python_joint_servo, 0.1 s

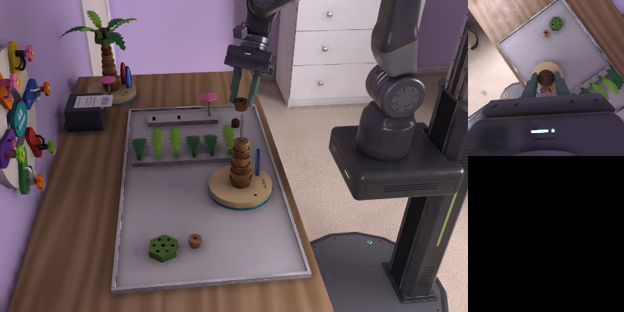R joints -3 13 100 31 53 108, 468 58 275, 26 43 -87, 86 -51 0, 33. Torso joints 436. Base. Camera 625 1091 838, -11 -81 -57, -99 12 2
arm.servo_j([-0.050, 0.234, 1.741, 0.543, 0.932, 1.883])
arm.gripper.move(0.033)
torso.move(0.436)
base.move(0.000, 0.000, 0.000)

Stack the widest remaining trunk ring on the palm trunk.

arm.servo_j([-0.066, 0.238, 1.761, 0.551, 0.912, 1.867])
arm.gripper.move(0.001)
